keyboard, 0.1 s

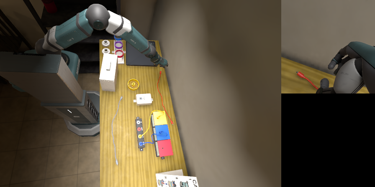R 269 846 610, 2 98 21, 99 0 -14, 15, tips 17 26 106, 17 68 108, 6 43 74. Base. Camera 1818, 13 91 39, 99 -14 0

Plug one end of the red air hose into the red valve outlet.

> d7 f22 w2 i1 e1
